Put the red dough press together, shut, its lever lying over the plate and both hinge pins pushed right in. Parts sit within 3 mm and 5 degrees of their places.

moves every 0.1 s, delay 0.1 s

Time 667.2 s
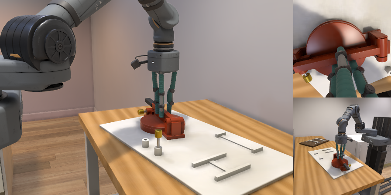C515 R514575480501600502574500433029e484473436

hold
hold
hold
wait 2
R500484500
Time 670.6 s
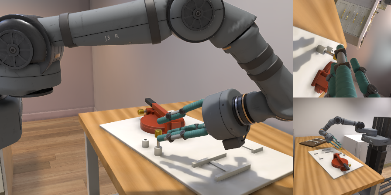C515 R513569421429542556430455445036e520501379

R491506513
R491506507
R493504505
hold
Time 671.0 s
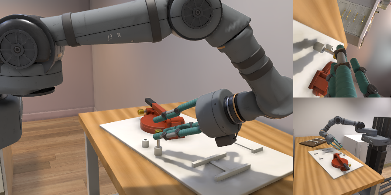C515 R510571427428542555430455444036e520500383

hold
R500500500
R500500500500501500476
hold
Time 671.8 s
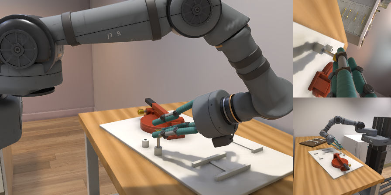C515 R510572428429542556430455445022e520499384

hold
hold
hold
hold
Re498503497
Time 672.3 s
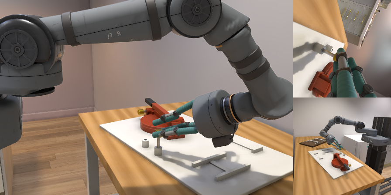C515 R510572428429542556430455445021e520499384

hold
R500500499e496504495
R500497500e495504494
R500484500500499499500
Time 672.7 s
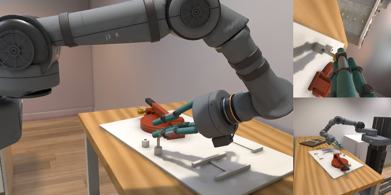C515 R510572428429542556430455445021e519501382

R499471501500499497500
R496475506500498488500
R493486510501496479500
R492494512500495475500
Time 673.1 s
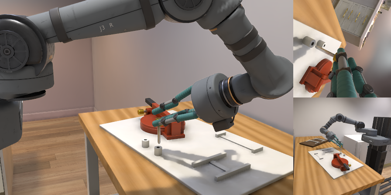C515 R509563429432548555427461444021e514490382

R493498512499494475500
R494501512499493475500
R494502512499493475500
R494502511498492475500
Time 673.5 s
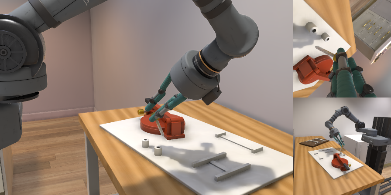C515 R506562434450571549423489437021e500471385

R494502510497492475500
R494503511496491476500
R494504511495490476500
R494504512494490476500
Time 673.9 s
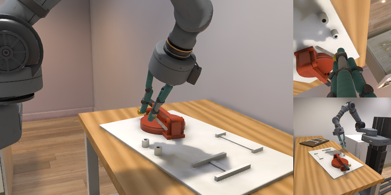C515 R503563439473587542431513429021e485459388

R495504511493490476500
R495504511492490477500
R495505511492490478500
R496505510493491482500e483495518
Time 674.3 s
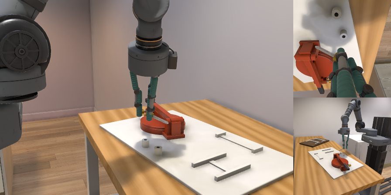C515 R500565444500595530450526418021e471452393

R498504508494493487500
R498504505495495489500
R497504505495495489500
R496507507494494488500
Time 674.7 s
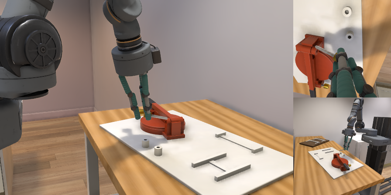C515 R499567447519596522466528410021e465450400

R497509507493494487500
R497512508493494486500
R498517507495495489500
R498520505497497492500
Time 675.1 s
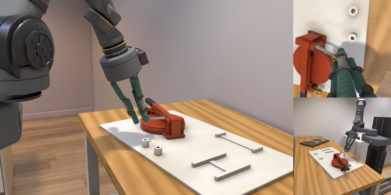C515 R497571450534593515479523405021e460455407

R499514502498498496500
hold
hold
hold
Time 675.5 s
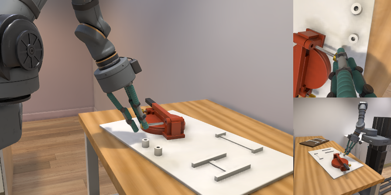C515 R496577452541590513484521404021e457461411

hold
R503499500501499499500
R506498501501497498500
R508499501
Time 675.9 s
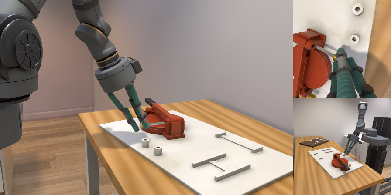C515 R497577452541590514485522404021e457461410

R509499503
R510500504
R510500503
R509500502
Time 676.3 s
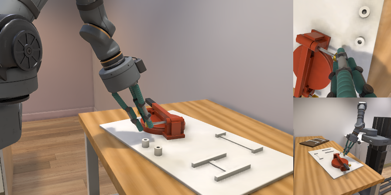C515 R500576453541590515487522403021e459461410

R507500502
hold
hold
R511500503
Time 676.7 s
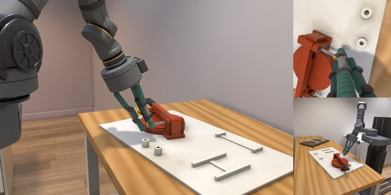C515 R501576453541590515487522403021e459462411

R517500505
R520500507
R520500507
R518500506
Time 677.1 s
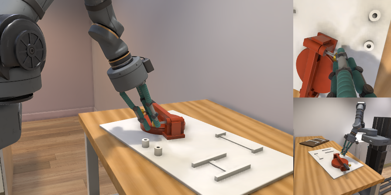C515 R506576455541590515487522403021e462462412

R517500505
R515500505
R514500504
R510500503
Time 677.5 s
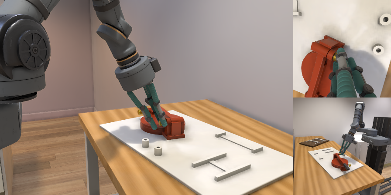C515 R511576456541590515487522403021e466463413

hold
hold
hold
hold
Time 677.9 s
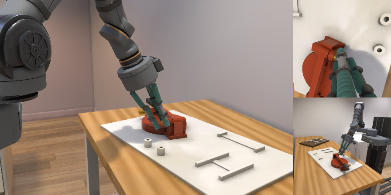C515 R512576456541590515487522403021e467463413

R503499501
R505499502
R508499503
hold
R506499503
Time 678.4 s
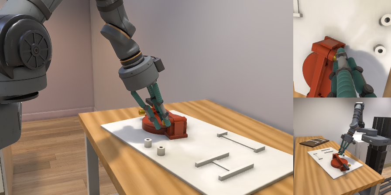C515 R513576456541590515487522403021e467463414

hold
hold
R501499501
R500499501501500500511
